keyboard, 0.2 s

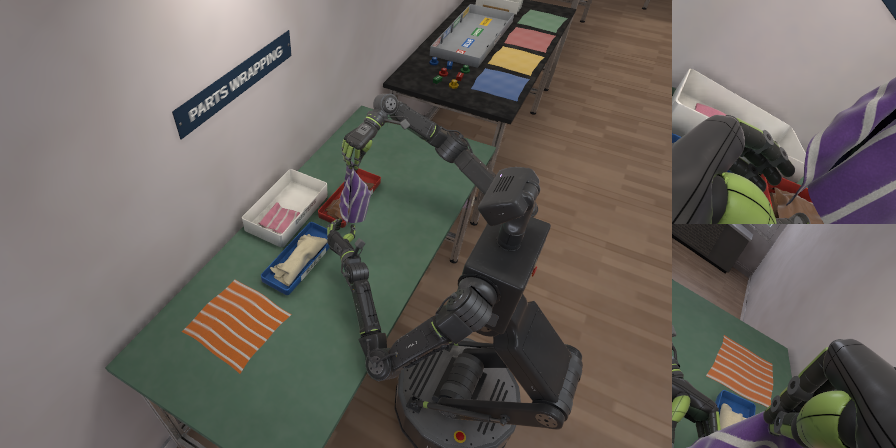R 49 1020 1222, -23 94 -26, -63 -35 -69, 0, tips 13 43 125, 22 47 124, 3 53 128, -13 47 121, -28 49 109. L 19 1249 1169, 32 18 93, 93 13 -34, 33, tips 15 -23 125, 21 -71 125, 4 -71 125, -13 -71 122, -28 -74 110. Base. Camera 1407, -1 73 69, 100 1 0

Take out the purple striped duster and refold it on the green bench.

L> d1 f1 w4
